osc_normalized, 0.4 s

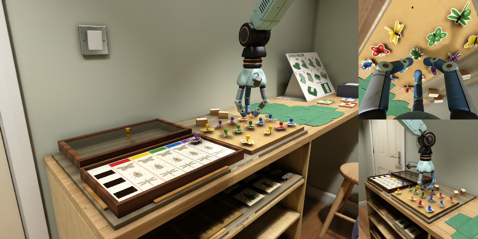R 432 -151 86, 1 1 -100, 97 26 1, 26, tips 0 -21 146, 18 11 146, -18 10 146. Base. Camera -35 561 291, 74 -62 -27, -65 -76 -3

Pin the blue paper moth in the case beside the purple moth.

[-0.027, -0.336, -0.007, 0.008, 0.021, 0.016, 0.63, 0.000, 0.000, 0.000, 0.000, 0.000, 0.000, 0.000, 0.000, 0.000, 0.000, 0.000, 0.000]
